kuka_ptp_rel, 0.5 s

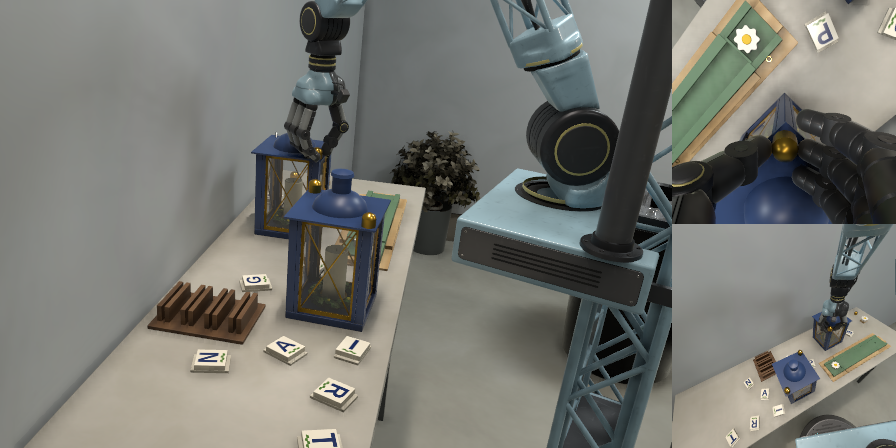R joints -27 24 -38 118 21 45 -85, 610 -51 234, 0 0 -100, 50 87 0, 23, tips 0 -24 176, 30 20 178, 0 23 178, -30 20 178. Torso joints 580. Camera -131 1209 651, 44 -81 -38, -87 -50 7

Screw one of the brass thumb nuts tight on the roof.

PTP_REL {A1 -1.58, A2 0.49, A3 -2.00, A4 0.08, A5 1.34, A6 0.27, A7 9.40}
GRIP(6.8)
SET_thumb({thumb_x 0.0, thumb_y 4.4, thumb_z -2.2})
SET_index({index_x 0.0, index_y -2.2, index_z -0.9})
SET_middle({middle_x 0.0, middle_y -2.5, middle_z -0.9})
SET_ring({ring_x 0.0, ring_y -1.9, ring_z -0.9})
